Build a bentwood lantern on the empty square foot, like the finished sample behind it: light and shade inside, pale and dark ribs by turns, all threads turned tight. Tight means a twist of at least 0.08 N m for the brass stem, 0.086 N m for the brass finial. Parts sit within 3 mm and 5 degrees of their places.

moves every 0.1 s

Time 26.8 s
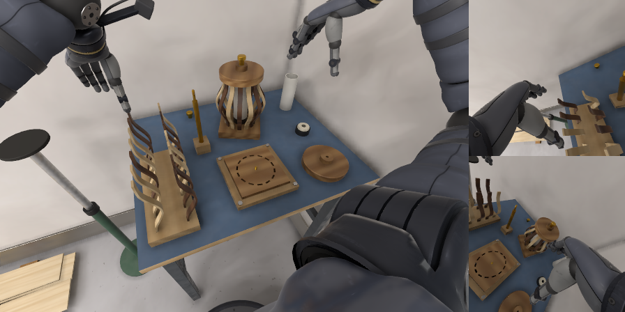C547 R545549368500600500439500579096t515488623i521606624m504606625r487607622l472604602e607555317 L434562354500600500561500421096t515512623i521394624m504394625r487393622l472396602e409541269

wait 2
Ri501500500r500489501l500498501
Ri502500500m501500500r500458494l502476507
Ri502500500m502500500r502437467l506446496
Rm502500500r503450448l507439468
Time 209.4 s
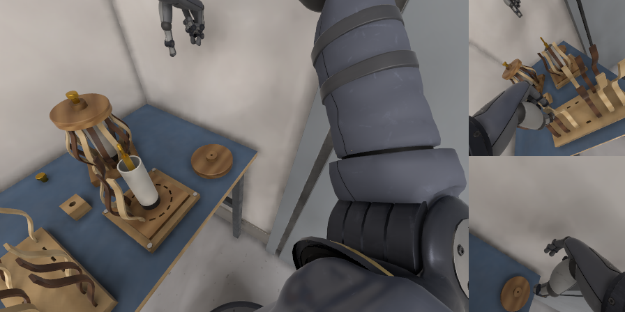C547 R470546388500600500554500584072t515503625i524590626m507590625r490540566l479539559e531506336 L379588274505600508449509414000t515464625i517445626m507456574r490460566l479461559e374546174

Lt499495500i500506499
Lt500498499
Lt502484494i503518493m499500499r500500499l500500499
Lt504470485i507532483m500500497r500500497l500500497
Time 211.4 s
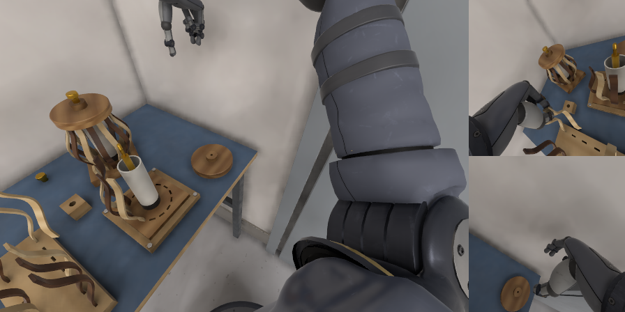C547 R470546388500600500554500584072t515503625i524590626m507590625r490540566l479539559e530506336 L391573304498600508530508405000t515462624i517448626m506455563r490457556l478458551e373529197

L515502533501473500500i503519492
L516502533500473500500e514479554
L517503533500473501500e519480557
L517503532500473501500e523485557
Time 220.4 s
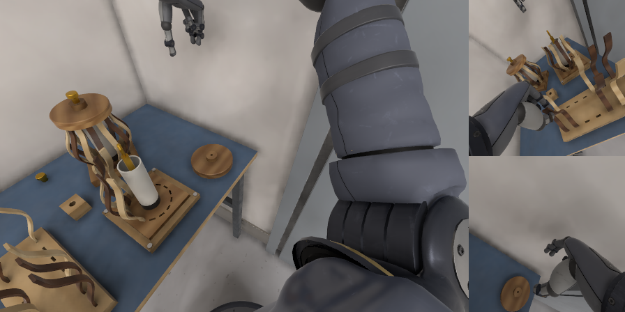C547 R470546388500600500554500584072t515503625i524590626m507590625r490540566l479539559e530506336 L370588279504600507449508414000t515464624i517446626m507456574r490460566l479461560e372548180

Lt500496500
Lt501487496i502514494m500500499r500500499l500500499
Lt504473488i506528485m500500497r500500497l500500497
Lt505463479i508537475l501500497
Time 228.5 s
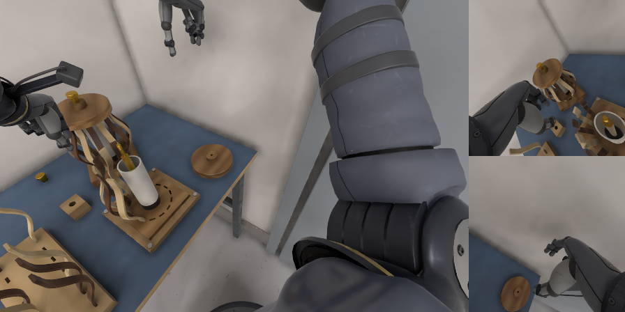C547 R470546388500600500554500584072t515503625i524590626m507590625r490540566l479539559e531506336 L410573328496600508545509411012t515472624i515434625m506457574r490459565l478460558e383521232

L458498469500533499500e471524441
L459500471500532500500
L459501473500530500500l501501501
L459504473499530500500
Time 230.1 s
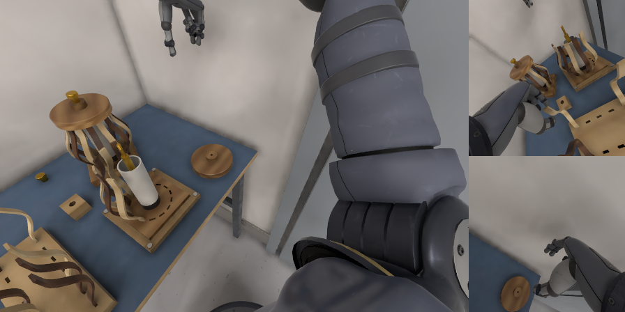C547 R470546388500600500554500584072t515503625i524590626m507590625r490540566l479539559e531506336 L372588302505600508449509414012t515472624i515434625m506457574r490460566l479461559e369547202

hold
hold
Lt500496500i500504500
hold
Lt500496500i500504500
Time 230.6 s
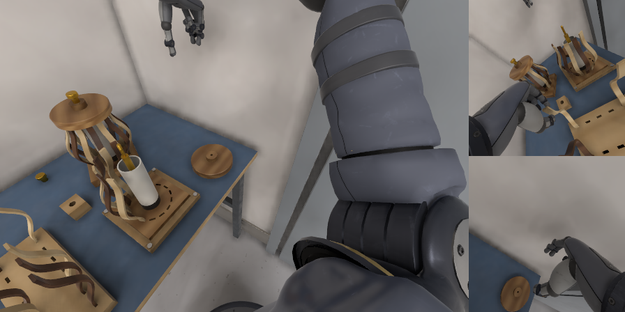C547 R470546388500600500554500584072t515503625i524590626m507590625r490540566l479539559e530506336 L372588302505600508449509414007t515469624i515437625m506457574r490460566l479461559e369547202

Lt500496500i500505500
Lt500496500
Lt500496500i501505500
L500500500t500496500i501505500
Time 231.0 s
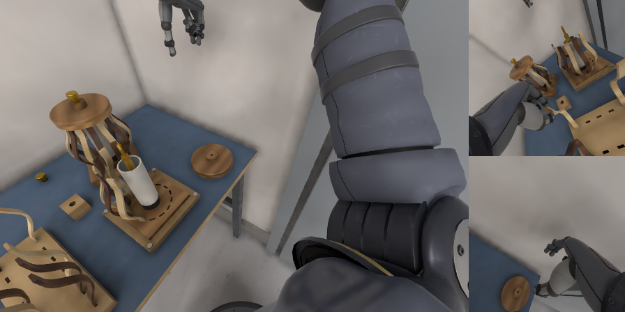C547 R470546388500600500554500584072t515503625i524590626m507590625r490540566l479539559e530506336 L372588302505600508449509414000t515464624i516442626m506457574r490460566l479461559e369547202

Lt500496500i501505500
Lt500496500i500505500
Lt500497499i500505499
Lt502483493i503518492m500500498r500499498l500500498
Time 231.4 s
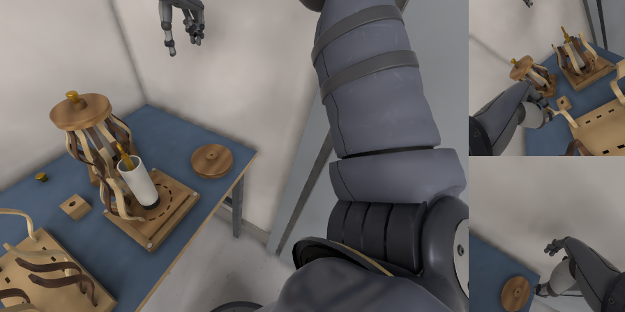C547 R470546388500600500554500584072t515503625i524590626m507590625r490540566l479539559e530506336 L372588302505600508449509414000t515462624i516446626m506457574r490460566l479461559e369547202

Lt504469484i506531482m500500497r500500497
Lt505462479i508535477m500500497r500500497l501500497
Lt505464479m500500497r500500497
Lt506464479i508535477m500500497r500500497l501499497
Lm500500497r500500497
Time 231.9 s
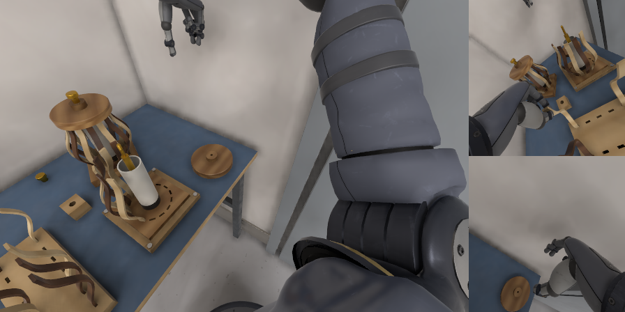C547 R470546388500600500554500584072t515503625i524590626m507590625r490540566l479539559e531506336 L372588302505600508449509414000t515460623i517447625m506457570r490460562l479461556e369547202

Lt505464480m500500497r500500497l500500498
L500495500t505468484i507532481m500500497r500500497l500500498
L500484500t504473487i506528485m500500497l500500498
L501474500t503476489i505525487m500500497r500499498l500499498
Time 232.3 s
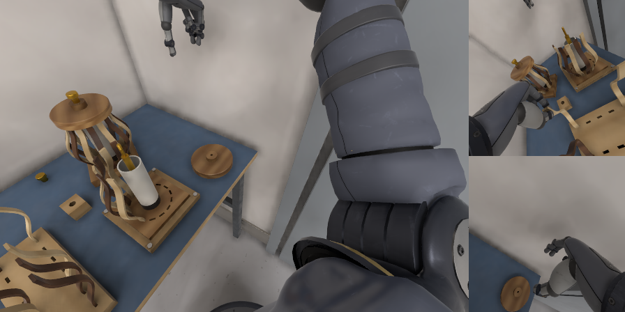C547 R470546388500600500554500584072t515503625i524590626m507590625r490540566l479539559e531506336 L372585302505600508449509414000t515460624i516447625m506456566r490460558l479460553e370546202

L502470501t503478490i505523489m500499498
L506474506500497500500t503479491i504521489m500499498l500499499
L514482517500492500500t503480492i504520490r499499499l500499499
L523491526499488500500t503481493i504520491e503486514
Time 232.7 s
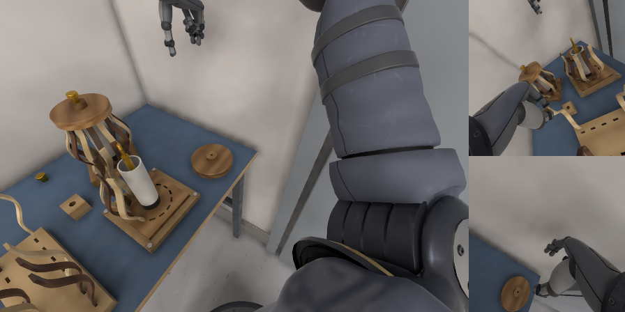C547 R470546388500600500554500584072t515503625i524590626m507590625r490540566l479539559e531506336 L375575306504600508454509412000t515461624i517447625m506455563r490459557l478459551e370542205

L530498533500485500500i503519492r500499499e504484519
L534501537500482500500t503482493r500498499e505485523
L536501538500481500500e508482528
L536501538501481501500e511479532
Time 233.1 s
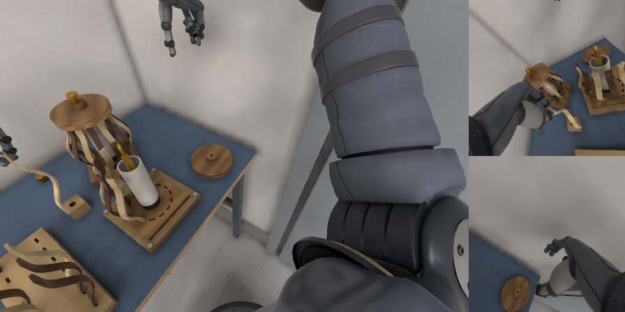C547 R470546388500600500554500584072t515503625i524590626m507590625r490540566l479539559e531506336 L389575321503600508478508403000t515460624i518447626m506455563r490457556l478459551e373535215

L535501538501481501500i502518491e515479536
L535502538500481500500t503483493e519479540
L535504538500481500500i503518492e523481543
L536504538501482500500e527483545
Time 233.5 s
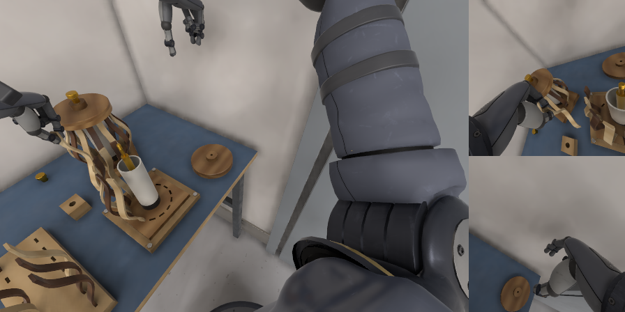C547 R470546388500600500554500584072t515503625i524590626m507590625r490540566l479539559e531506336 L405576337500600508506508401000t514461624i516447625m506455563r490457556l478459551e381526233

L536505536501482500500
L536504533500482500500
L535502529500483501500
L533501521501485501500e534492532
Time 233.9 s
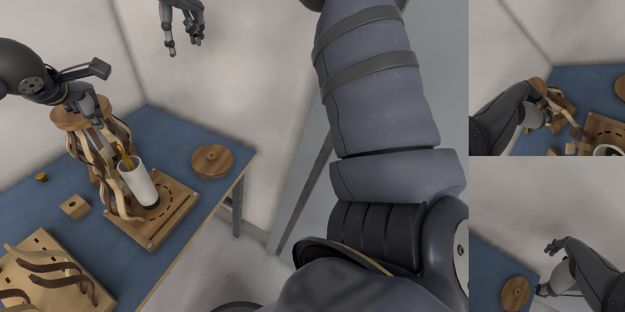C547 R470547388500600500554500584072t515503625i524590626m507590625r490540566l479539559e531506336 L420577352497600508532508406000t514461624i516447625m506455563r490457556l478459551e395522251

L529502507501488500500e525491519
L523503494500492500500e513492507
L514504485e502493498
L508504482
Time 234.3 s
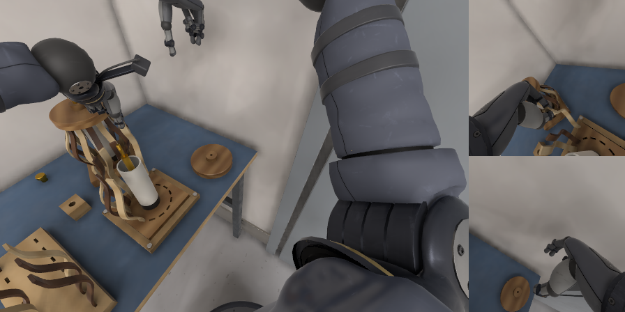C547 R470546388500600500554500584072t515503625i524590626m507590625r490540566l479539559e530506336 L430578352496600508543508410000t514461624i516447625m506455563r490457556l478459551e402518256

L504504485
L503503490
L502501496
hold
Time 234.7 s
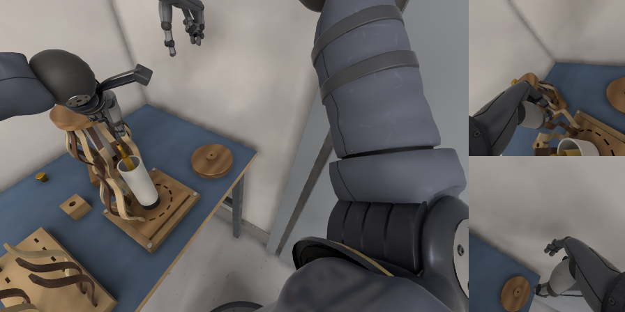C547 R470546388500600500554500584072t515503625i524590626m507590625r490540566l479539559e531506336 L432580347496600508543509410000t514461624i516447625m506455563r490457556l478459551e400518254

hold
hold
hold
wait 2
L501502497500498500500
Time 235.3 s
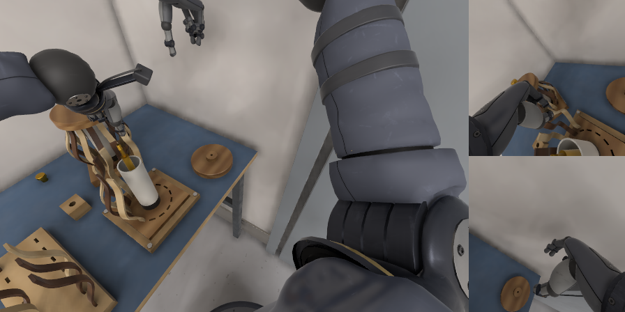C547 R470546388500600500554500584072t515503625i524590626m507590625r490540566l479539559e530506336 L432580347496600508543508410000t514461624i517447625m506455563r490457556l478459551e400518254

L503503495500497500500
L503503494500497500500
L502503495500497500500
L501503497
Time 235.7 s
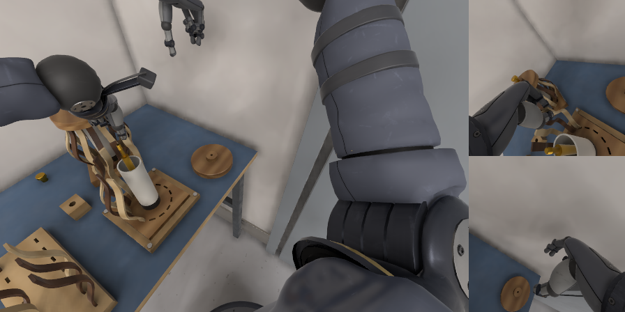C547 R470546388500600500554500584072t515503625i524590626m507590625r490540566l479539559e530506336 L433581345496600507547508412000t514461624i517447625m506455563r490457556l478459551e401517254

L501504499
L500505500
L500505500
L500504500
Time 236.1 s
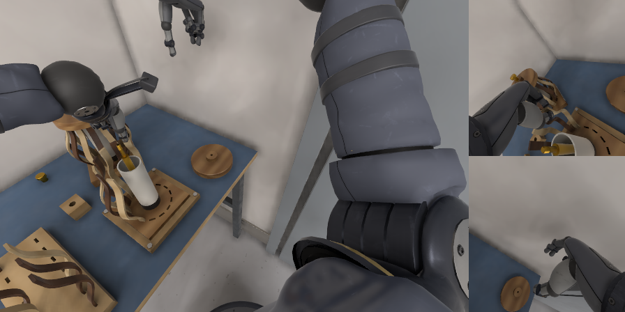C547 R470546388500600500554500584072t515503625i524590626m507590625r490540566l479539559e530506336 L433583344496600507548508412000t514461624i517447625m506455563r490457556l478459551e401518254

hold
Lt505483493
hold
hold
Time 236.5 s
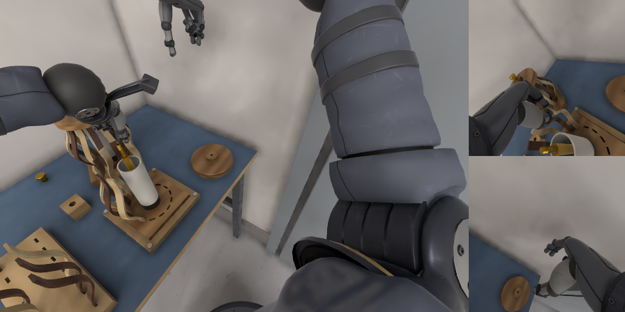C547 R470546388500600500554500584072t515503625i524590626m507590625r490540566l479539559e530506336 L433584344496600507548508412000t515461624i517447625m506455563r490457556l478459551e401518255

L500504499
L500508498
L500510498
L500509500
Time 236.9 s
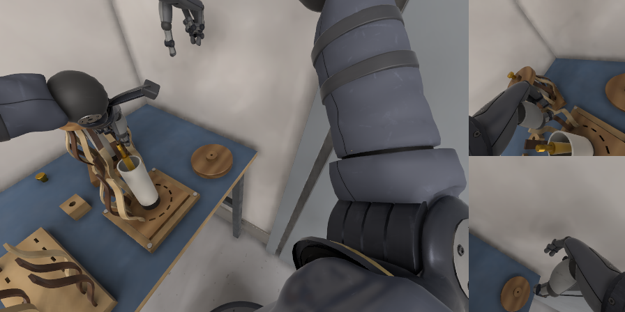C547 R470546388500600500554500584072t515503625i524590626m507590625r490540566l479539559e530506336 L433587344496600507548508412000t515461624i517447625m506455563r490457556l478459551e400520255

L500506500
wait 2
Lt502491497i501509497
Lt500499500i500501500
Lt500502500i500499500
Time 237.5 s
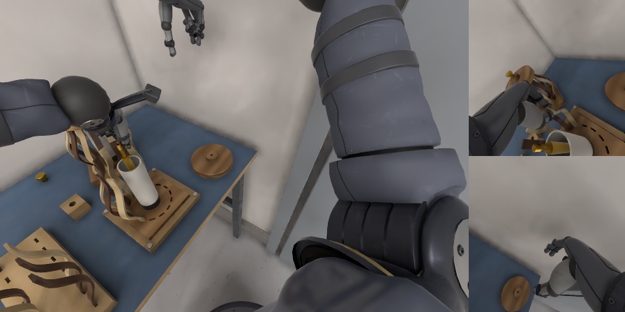C547 R470546388500600500554500584072t515503625i524590626m507590625r490540566l479539559e530506336 L433588344496600507548508412000t514462624i516445626m506455563r490457556l478459551e400520255

Lt500503500i500498500
Lt501503500i500497500
L500498500t501508500i499491500m500500502r500501502l500501501e502496500
L500488500i499491499m500503504r500503503l500502505e503491497
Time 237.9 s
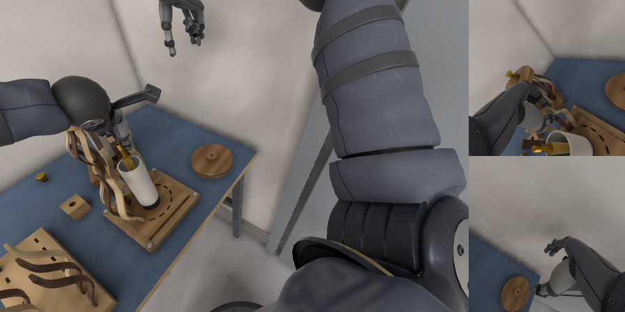C547 R470547388500600500554500584072t515503625i524590626m507590625r490540566l479539559e531506336 L433587344496600507548508412005t515468624i516440626m506456564r490458557l478459551e400520255

L500476499i499493500m500501507r500501505l500501504
L497471497500501500500m500500504r500501503l500501503
L491473493500504500500m500500503r500500502l501501504
L479482483500508500500m500500502r500500502l501501504
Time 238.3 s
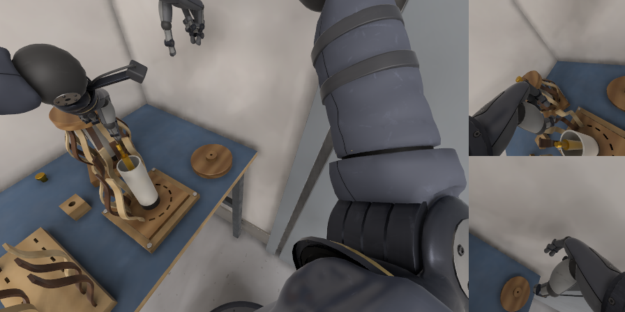C547 R470546388500600500554500584072t515503625i524590626m507590625r490540566l479539559e530506336 L431577342496600507545508411010t515471624i515434626m506457569r490459561l478461556e399515251

L469491474500512500500m500500502r500500502e469499461
L462496468500515500500m500500502r500500502e465504453
L460497466500517499500m500500502r500500502l500500501e465511449
L459497466500517499500m500500502r500500502e468516448
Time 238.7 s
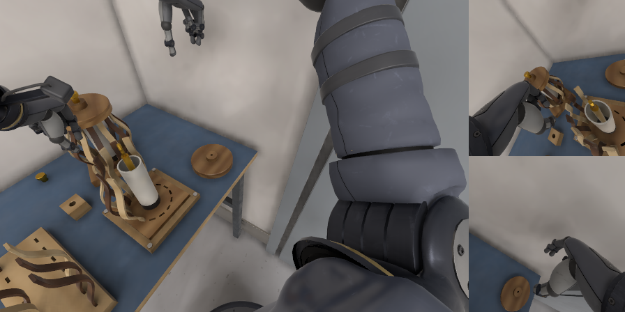C547 R470546388500600500554500584072t515503625i524590626m507590625r490540566l479539559e531506336 L414574328498600509522509403010t515471624i515434626m506457572r490459564l479461559e384517232

L459497466500517500500m500500502r500500502e474518450
L460498466500517500500m500499502e479520451
L460499466500518500500r500501501e483522454
L459500466500518500500
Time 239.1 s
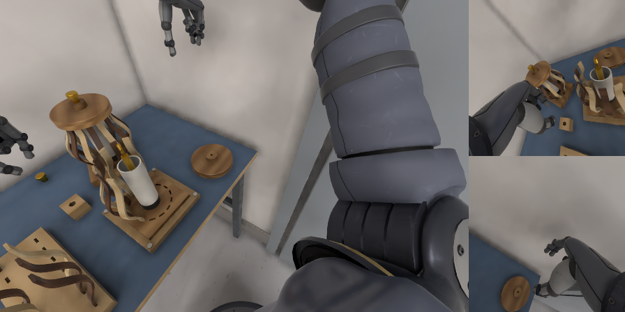C547 R470546388500600500554500584072t515503625i524590626m507590625r490540566l479539559e530506336 L396573313501600509496509401011t515471624i515435626m506457574r490460566l478461559e374526210

L458501467499518500500
L459502467499518500500
L460503467500517501500
L460503467500517501500e498516479
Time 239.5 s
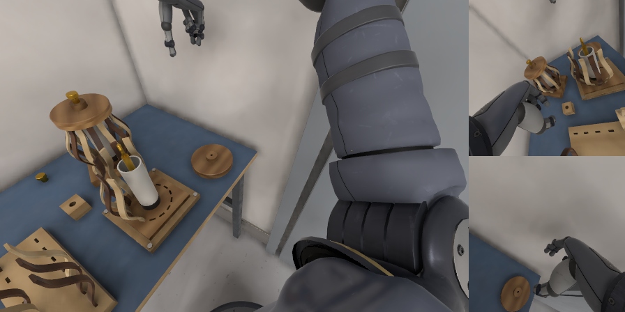C547 R470547388500600500554500584072t515503625i524590626m507590625r490540566l479539559e531506336 L378574299503600509471509405011t515471624i515435626m506457574r490460566l478461559e371537195

L461502468500517500500e500510483
L464503471500515500500
L469506475499513500500
L479514483499509500500
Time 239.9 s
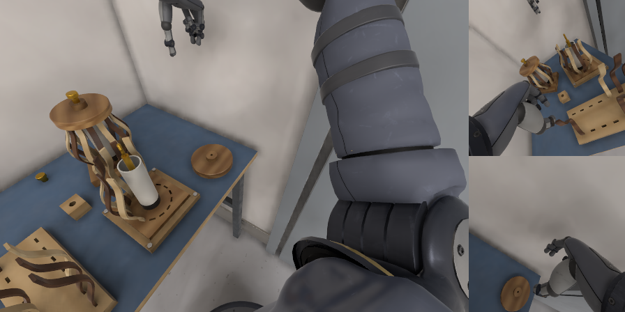C547 R470546388500600500554500584072t515503625i524590626m507590625r490540566l479539559e531506336 L363576287505600508452510413011t515471624i515435626m506457574r490460566l478461559e371541190

L489522491499505501500
L496523496
L499521499
L500517500500500500500
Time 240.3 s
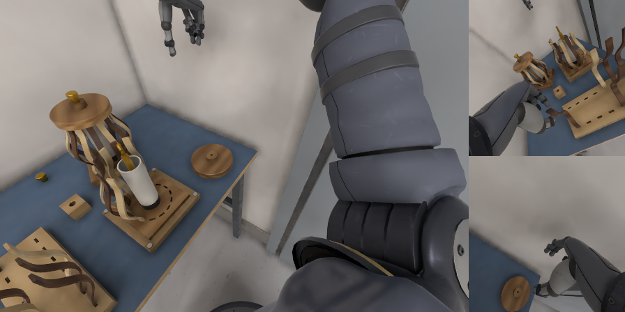C547 R470546388500600500554500584072t515503625i524590626m507590625r490540566l479539559e530506336 L361586285504600507449508414011t515471624i515435626m506457574r490460566l478461559e370545189

L501512500
hold
L500501500
L500500500
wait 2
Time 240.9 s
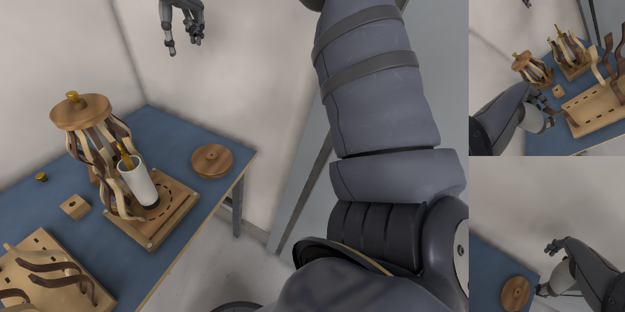C547 R470546388500600500554500584072t515503625i524590626m507590625r490540566l479539559e530506336 L361588285504600507449509414011t515471624i515435626m506457574r490460566l478461559e370546189

hold
Lt499496501i500506500
hold
Lt500495500i501507500
Lt500494500i501507500
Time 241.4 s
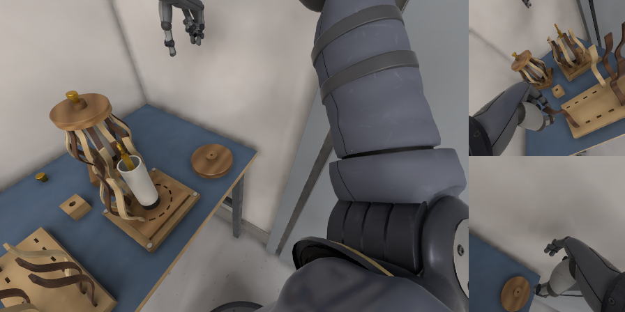C547 R470546388500600500554500584072t515503625i524590626m507590625r490540566l479539559e530506336 L361588285504600507449509414003t515467625i516441626m506456574r490460566l478461559e370546189

Lt500494500i501506500
Lt500495500i501507500
Lt500494499
Lt501491497i501509497
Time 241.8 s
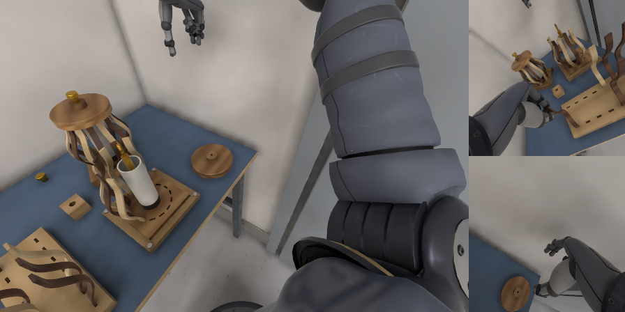C547 R470546388500600500554500584072t515503625i524590626m507590625r490540566l479539559e530506336 L361588285504600507449509414000t515463625i517446626m506456574r490460566l478461559e370546189

Lt503476490i504523489m500500497r500499498l501499498
Lt505463480i507534479r500500497
Lt506459477i508536476m500500497r500500497l501500497
Li508537476m500500497r500500497l501500497
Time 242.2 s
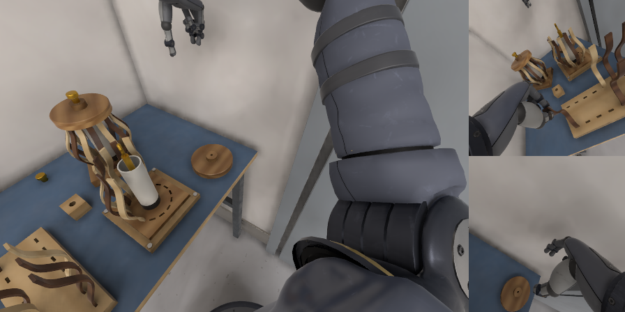C547 R470546388500600500554500584072t515503625i524590626m507590625r490540566l479539559e531506336 L361588285504600507449509414000t515461624i517448626m506456571r490460563l479461557e370546189

Lm500500497r500500497
Lm500500497r500500497l500500498
Lm500500497r500500497l500500498
L500493500t505466483i507533481m500500497l500500498
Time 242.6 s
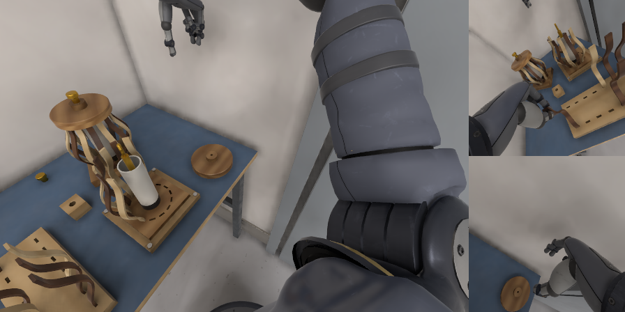C547 R470546388500600500554500584072t515503625i524590626m507590625r490540566l479539559e531506336 L361588285504600507449509414000t515461624i517448626m506456567r490460560l479461554e370546189

L500482500t504470486i506529484m500500497r500499497l500499498
L501473501t504473488i505527486m500500497l500499498e501488502
L502471502t504475489i505525488m500499498
L508475509500498500500t504477490i505523489m500499498r499499499l500499499
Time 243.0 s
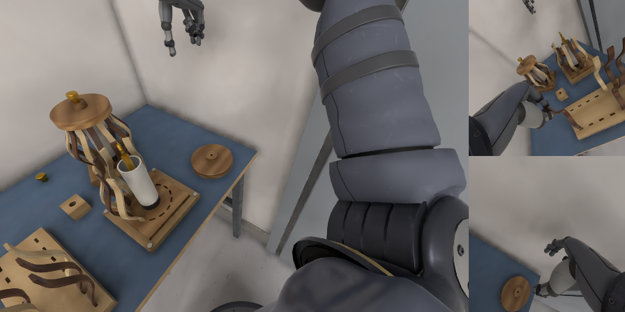C547 R470546388500600500554500584072t515503625i524590626m507590625r490540566l479539559e530506336 L362579286504600508449509414000t514461624i517448626m506456564r491459557l479460552e370542190

L515482521500496500500t504478491i504522490
L523490531500495500500i504522490r499498499l500499499
L529496537500494500500t504479492i504521491e500490524
L532499539500494500500t504480492e501489526
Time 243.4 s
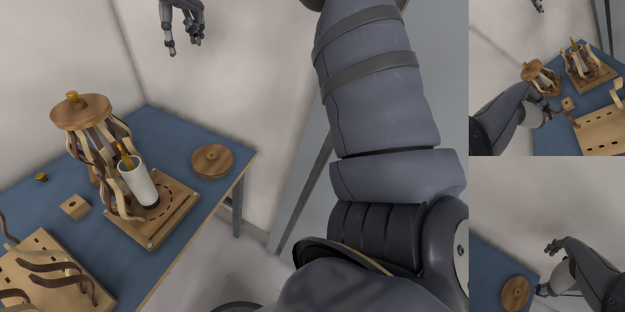C547 R470547388500600500554500584072t515503625i524590626m507590625r490540566l479539559e531506336 L373573300504600507457508410000t514461624i517447626m506455563r490457556l478458551e371539197

L533500538500493500500e502490527
L533501537500493500500e504488528
L533500538501493500500i504520491
L532501539501492500500
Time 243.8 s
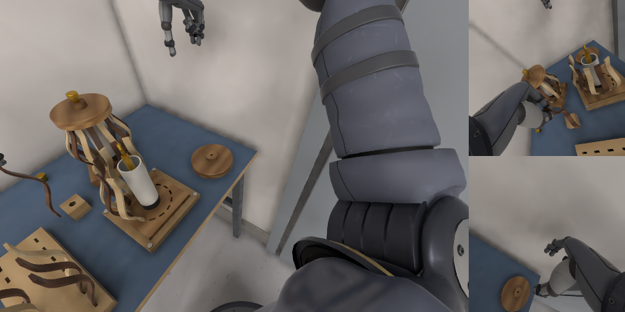C547 R470546388500600500554500584072t515503625i524590626m507590625r490540566l479539559e531506336 L387574317503600508466508406000t514461624i516448626m506455563r490457556l478458551e372534211

L532502539501492500500
L532503539501492501500e513485537
L532503539500492501500e516484538
L532503538500492500500e518487538
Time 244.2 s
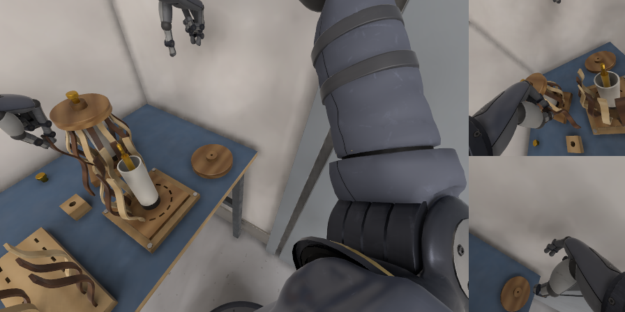C547 R470546388500600500554500584072t515503625i524590626m507590625r490540566l479539559e530506336 L401575334502600508478508403000t514461624i516447626m506455563r490457556l478458551e378528227

L533504538501492500500e521489538
L534504536501493500500e524488537
L536504534501493500500e526490537
L538503532501492500500e528490535
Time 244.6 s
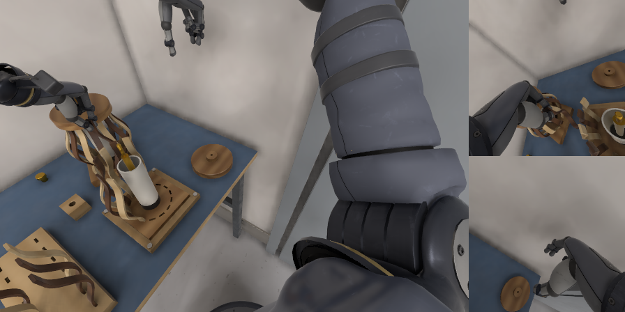C547 R470546388500600500554500584072t515503625i524590626m507590625r490540566l479539559e531506336 L417577350501600508489509401000t514461624i516447626m506455563r490457556l478458551e388523243

L541502528500493501500e531490532
L542501521500494501500e530489527
L541500513501494500500e527488520
L535500503501495500500e521486511
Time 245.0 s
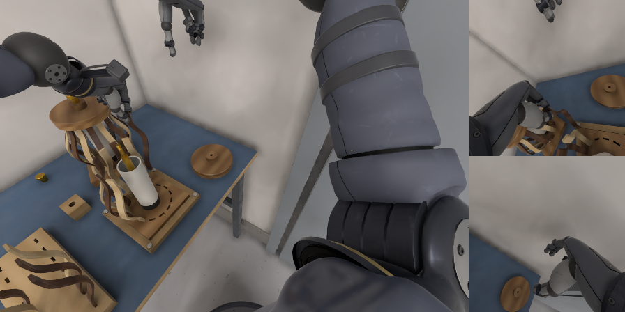C547 R470547388500600500554500584072t515503625i524590626m507590625r490540566l479539559e530506336 L435578357500600509498509400000t514461624i516447626m506455563r490457556l478458551e401519255

L527501491500496500500e513485502
L517503483e504486494
L506504480
L499504482
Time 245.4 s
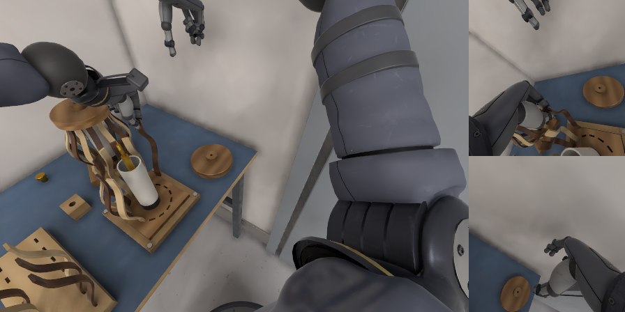C547 R470546388500600500554500584072t515503625i524590626m507590625r490540566l479539559e530506336 L440579351500600509501509400000t514461624i516447626m506455563r490457556l478458551e404513254

L498504486
L499502491
L500501496500500500500
hold
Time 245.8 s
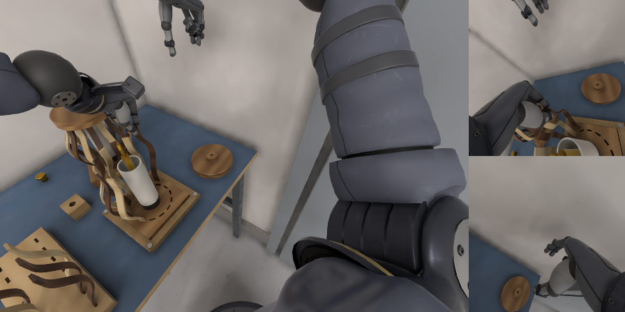C547 R470546388500600500554500584072t515503625i524590626m507590625r490540566l479539559e530506336 L440580347500600509501509400000t514461624i516447626m506455563r490457556l478458551e402512251

Lt505481493i504519492
hold
hold
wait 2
L500501498
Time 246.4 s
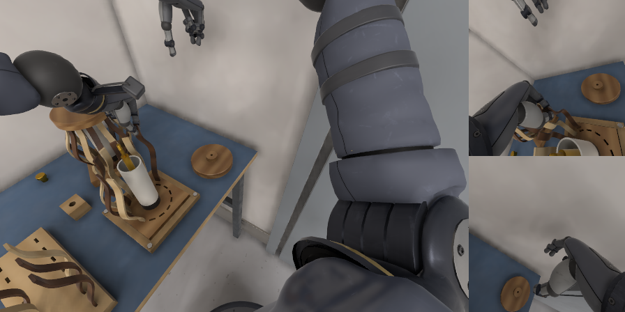C547 R470546388500600500554500584072t515503625i524590626m507590625r490540566l479539559e530506336 L440580347500600509501509400000t515461625i516447626m506455563r490457556l478458551e402512251

L500503495
L500503495500499500500
L500503496
L501503497
